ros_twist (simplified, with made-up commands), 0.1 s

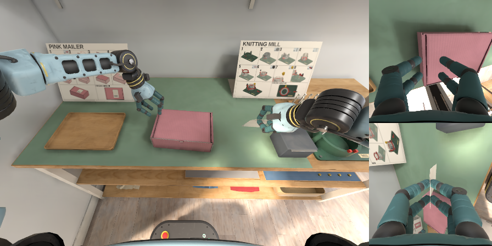R 451 -285 990, 58 4 -81, -81 4 -58, 0, tips 18 -6 130, 19 5 130, -19 5 129, -19 -7 130. L 555 126 936, -4 -31 -95, -10 -95 31, 33, tips 19 25 131, 19 -24 131, -19 -24 131, -19 24 131. Base. Head 0 51. Camera 130 -2 1373, 63 0 -78, 0 -100 0

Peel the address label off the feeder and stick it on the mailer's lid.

right_twist: {linear: {x: 0.090, y: 0.280, z: 0.020}, angular: {x: -0.07, y: -0.79, z: -0.05}}
right_gripper: {position: 0.000}
right_thumb: {thumb_x: 0.000, thumb_y: 0.000, thumb_z: 0.000}
right_index: {index_x: 0.000, index_y: 0.000, index_z: 0.000}
right_middle: {middle_x: 0.000, middle_y: 0.000, middle_z: 0.000}
right_ring: {ring_x: 0.000, ring_y: 0.000, ring_z: 0.000}
left_twist: {linear: {x: 0.001, y: 0.005, z: -0.001}, angular: {x: 0.00, y: 0.00, z: 0.00}}
left_gripper: {position: 0.034}
left_thumb: {thumb_x: 0.000, thumb_y: 0.000, thumb_z: 0.000}
left_index: {index_x: 0.000, index_y: 0.000, index_z: 0.000}
left_middle: {middle_x: 0.000, middle_y: 0.000, middle_z: 0.000}
left_ring: {ring_x: 0.000, ring_y: 0.000, ring_z: 0.000}
cmd_vel: {linear: {x: 0.000, y: 0.000}, angular: {z: 0.00}}
head: {pan: 0.00, tilt: 0.00}
